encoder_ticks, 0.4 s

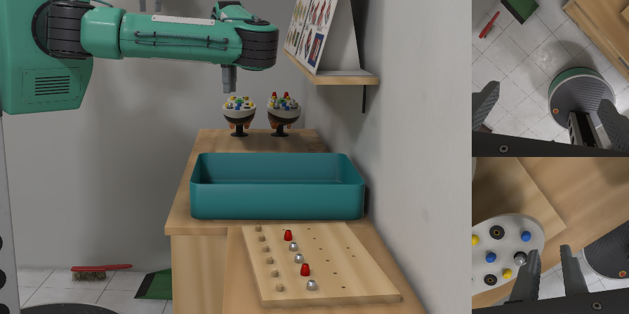R joints 84 36 -77 107 -93 100 130, 555 -134 212, 1 0 -100, -87 -50 -1, 23. L joints 143 53 -125 94 120 -98 34, 552 373 437, 0 0 -100, 0 -100 0, 110. Torso joints 608. Base. Camera -348 -1546 431, 53 81 -24, 84 -55 0
3002,2459,1171,3261,990,3186,3524,23,3674,2649,627,3115,3411,931,2429,110,608,0,0,2048

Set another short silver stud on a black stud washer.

2986,2663,1176,3423,1016,3163,3398,23,3675,2647,628,3111,3413,928,2428,110,605,0,0,2048
